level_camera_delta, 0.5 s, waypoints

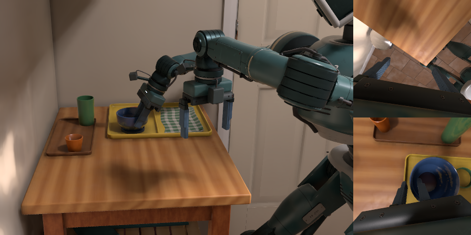R -121 513 1355, -48 88 -7, -37 -13 92, 26. L 78 392 996, 0 100 1, 87 0 50, 110. Base. Camera 1320, 1 34 94, 100 -2 0

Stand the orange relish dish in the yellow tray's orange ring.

R476447482496507499541 L500500500500500500500 B500500500
